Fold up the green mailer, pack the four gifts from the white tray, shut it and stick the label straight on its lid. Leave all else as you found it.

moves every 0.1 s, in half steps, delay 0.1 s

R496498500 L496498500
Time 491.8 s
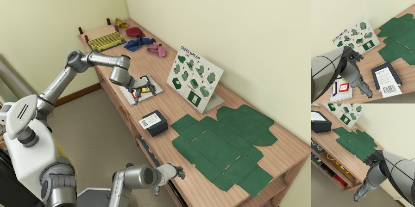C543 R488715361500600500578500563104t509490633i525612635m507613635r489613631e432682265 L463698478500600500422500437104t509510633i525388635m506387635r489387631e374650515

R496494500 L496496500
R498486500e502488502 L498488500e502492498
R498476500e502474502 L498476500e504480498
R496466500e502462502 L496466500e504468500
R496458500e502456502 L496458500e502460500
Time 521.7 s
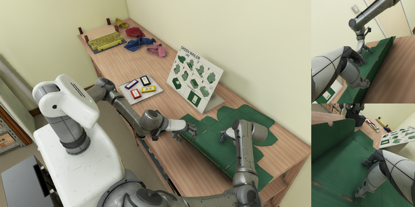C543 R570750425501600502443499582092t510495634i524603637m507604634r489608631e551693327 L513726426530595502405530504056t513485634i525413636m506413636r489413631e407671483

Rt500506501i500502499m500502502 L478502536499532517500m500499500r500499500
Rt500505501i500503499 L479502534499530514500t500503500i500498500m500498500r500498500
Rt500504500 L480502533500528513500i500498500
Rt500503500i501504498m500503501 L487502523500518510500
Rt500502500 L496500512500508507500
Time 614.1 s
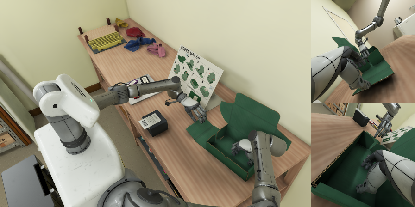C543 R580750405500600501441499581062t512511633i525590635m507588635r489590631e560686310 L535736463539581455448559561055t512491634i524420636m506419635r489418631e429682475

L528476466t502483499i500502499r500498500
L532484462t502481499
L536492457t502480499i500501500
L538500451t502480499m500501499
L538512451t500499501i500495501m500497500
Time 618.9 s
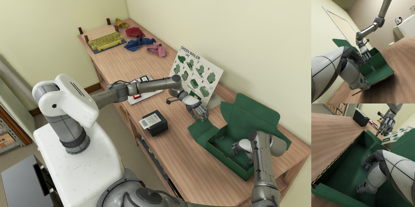C543 R580750405500600501441499581062t512511633i525589635m506588635r489590631e560685310 L537731460538581456447559561056t512491634i524419636m506418635r489418632e429680476

L537498455t502477497i500511498m500505499r500506500e523506490
L535506454t501484498i500510498m500505499
L531506456t498511502i500493501m500497500r500499500
L529508459t497518504m500495501r500495500
L530516460i500492501m500498501r500497500
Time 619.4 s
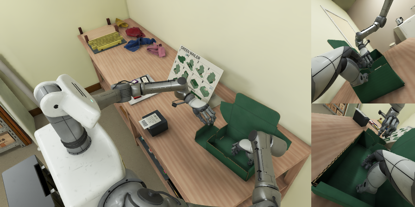C543 R581750405500600501441499581062t512512633i525591635m507589635r489590631e560686310 L546730449539580454448560561033t515472633i524424635m506421635r489421632e435682473

L532528461t498512501i500496500m500498500r500498500
L532536461t499506500i500499500
L530546465i500498500m500498500r500498500e536520470
L526550469t500501499e536520470
L515534481t500499499e521514479
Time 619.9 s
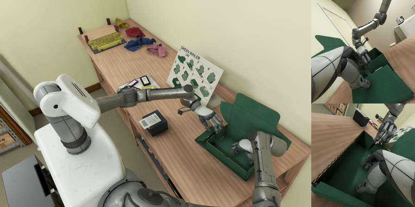C543 R580750405500600501441499581062t512512633i525591635m507589635r489590631e560685310 L553738440539580454448560561054t512488635i524418635m506418635r489417632e443687467

L504510495t500499499i500501500m500501500r500501500
L487476517t501494500
L473452535t501494500
L462446549t501495500
L457456556t500494500i500504500m500502500e460474532
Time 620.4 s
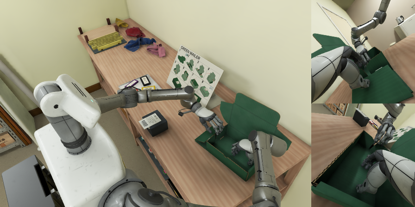C543 R580750405500600501441499581062t512512633i525591635m507589635r489590631e560685310 L550735443539580454448560561047t513482634i524419635m506418635r489418632e437684471

L455474559t501486498i500508499m500505499e465480526
L457488556t501482497i500510498m500506499e472486517
L471498538t499503500i500497500m500498500
L487500520m500496501
L498500506
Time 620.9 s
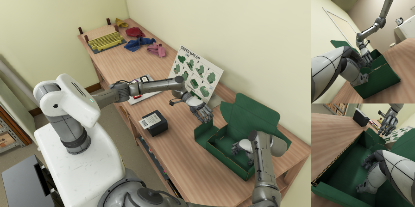C543 R580750405500600501441499581062t512512633i525590635m507589635r489590631e560685310 L540730456539580454448561561033t515472633i524424634m506421635r489418632e430681475

hold
hold
hold
L501510498513500510500t500497500i500503500m500503500r500504500
L501520498524500521500t500493500m500502500r500506500
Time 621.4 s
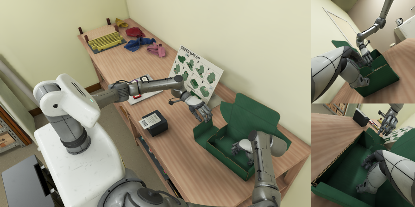C543 R580750405500600501441499581062t512512633i525590635m507589635r489590631e560685310 L540730457539580455448560561044t514480634i524419635m506419635r489418632e430680476

L502526497531500526500t500499500i501500500r500501500
L505532494532500527500t500498500i500502500m500503500r500502500
L507538490531500526500t500497500i500504500m500505500r500505500e534456508
L509540489529500525500t501494500i500506500m500506500r500508500
L506534489524500521500t501492500i500508500m500505500r500506500
